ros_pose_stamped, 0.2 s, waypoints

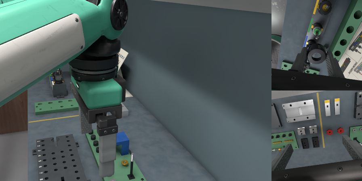R 461 -424 334, 0 0 -100, 0 100 0, 110. L 545 731 270, 0 -1 -100, 99 11 0, 41. Base. Camera 371 -747 568, 41 83 -38, 91 -42 6
right_pose: {position: {x: 0.4608, y: -0.4236, z: 0.3341}, orientation: {x: 0.000, y: 1.000, z: 0.000, w: 0.002}}
right_gripper: {position: 0.1100}
left_pose: {position: {x: 0.5451, y: 0.7314, z: 0.2697}, orientation: {x: 0.666, y: 0.746, z: -0.006, w: 0.004}}
left_gripper: {position: 0.0413}
base: {forward: 0.0000, left: 0.0000, turn_left: 0.000}

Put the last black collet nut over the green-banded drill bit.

right_pose: {position: {x: 0.4608, y: -0.4235, z: 0.3340}, orientation: {x: 0.000, y: 1.000, z: 0.000, w: 0.002}}
left_pose: {position: {x: 0.5408, y: 0.7477, z: 0.2505}, orientation: {x: 0.604, y: 0.797, z: -0.003, w: -0.002}}
left_gripper: {position: 0.0014}
base: {forward: 0.0000, left: 0.0001, turn_left: 0.000}
